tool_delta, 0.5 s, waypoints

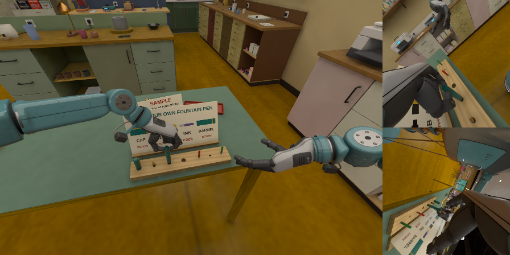R 178 360 287, -55 44 71, -79 0 -61, 96, tips 15 -12 123, 21 104 125, 4 106 126. L -82 428 343, 0 100 -6, -98 -2 -21, 4, tips 18 -33 106, 18 -60 108, 6 -45 62. Base. Head -6 43. Camera 520, 0 68 73, 100 0 0

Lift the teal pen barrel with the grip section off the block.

R500500500500500500499t500500500i500502499m500499500 L500498502498492622496t500498499i500505498m500500500
